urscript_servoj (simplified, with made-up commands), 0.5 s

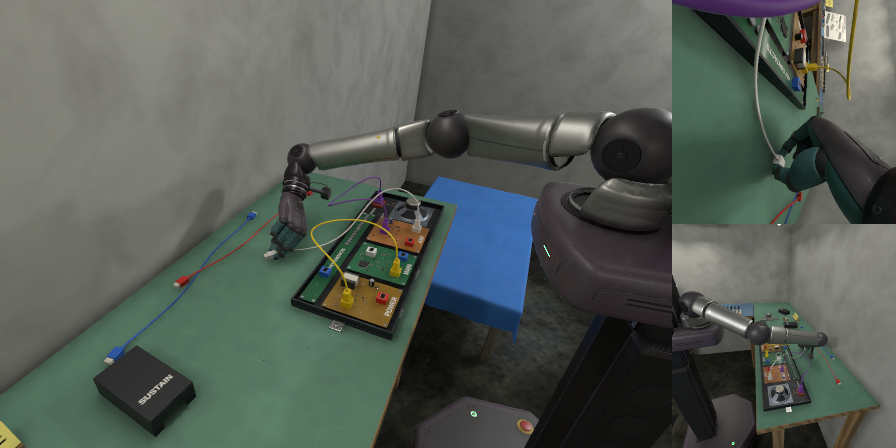R joints 42 104 81 42 141 -80 22, 664 -48 14, 47 43 -77, -68 73 0, 4, tips 15 32 124, 16 58 125, 7 43 72, -10 40 63, -21 39 57. Torso joints 801. Base. Camera 362 635 557, 19 -82 -53, -97 -25 4
servoj([0.7260, 1.8108, 1.4077, 0.7390, 2.4543, -1.3969, 0.3914])
rq_move(245)
set_thumb([0.015, 0.032, 0.124])
set_index([0.016, 0.058, 0.125])
set_middle([0.007, 0.043, 0.072])
set_ring([-0.010, 0.040, 0.063])
set_little([-0.021, 0.039, 0.057])
set_torso([0.801])
set_base([0.000, 0.000, 0.0000])

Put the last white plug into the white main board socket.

servoj([0.7533, 1.7631, 1.4180, 0.8019, 2.4630, -1.4012, 0.4432])
rq_move(255)
set_thumb([0.016, 0.039, 0.122])
set_index([0.017, 0.052, 0.123])
set_middle([0.007, 0.043, 0.067])
set_ring([-0.010, 0.040, 0.059])
set_little([-0.021, 0.040, 0.053])
